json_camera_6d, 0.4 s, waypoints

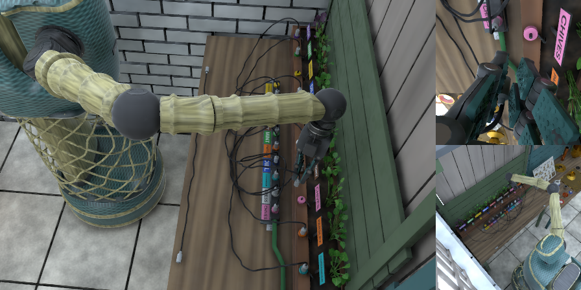R 242 81 1175, -18 79 58, 88 39 -26, 13. Base. Camera 1246, 0 -57 -82
{"arm": {"position": [0.242, 0.081, 1.175], "rotation": [0.431, -0.467, 0.772, 0.884, 0.391, -0.256], "gripper": 0.013}, "base": [0.000, 0.000, 0.000]}

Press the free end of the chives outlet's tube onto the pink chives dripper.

{"arm": {"position": [0.253, 0.104, 1.203], "rotation": [0.118, -0.493, 0.862, 0.991, 0.112, -0.071], "gripper": 0.000}, "base": [0.000, 0.000, 0.000]}
